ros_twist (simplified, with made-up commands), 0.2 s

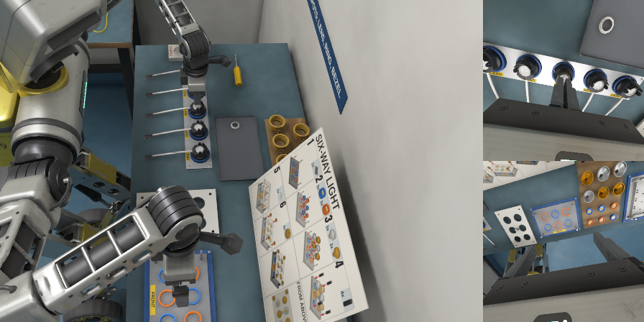R 301 -390 311, 0 0 -100, 0 -100 0, 110. L 363 219 65, 2 0 -100, -2 -100 0, 3. Base. Camera 318 -680 1081, 12 55 -83, 99 -11 7

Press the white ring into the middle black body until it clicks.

right_twist: {linear: {x: 0.000, y: 0.000, z: 0.000}, angular: {x: 0.00, y: 0.00, z: 0.00}}
right_gripper: {position: 0.110}
left_twist: {linear: {x: 0.001, y: 0.003, z: 0.003}, angular: {x: 0.19, y: -0.34, z: -0.47}}
left_gripper: {position: 0.000}
cmd_vel: {linear: {x: 0.000, y: 0.000}, angular: {z: 0.00}}
